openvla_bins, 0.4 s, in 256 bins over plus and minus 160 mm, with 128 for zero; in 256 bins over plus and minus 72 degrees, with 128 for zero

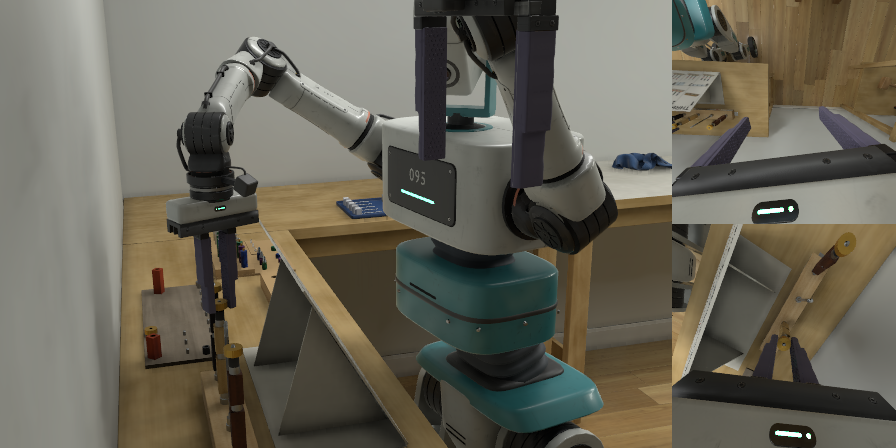R -178 118 1194, 3 96 27, -81 18 -56, 24. L 119 -57 669, 2 96 26, 42 23 -88, 128. Base. Camera 635, -2 -96 -27

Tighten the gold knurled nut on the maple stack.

128 128 128 128 149 134 69 128 128 128 128 128 128 255 128 128 128
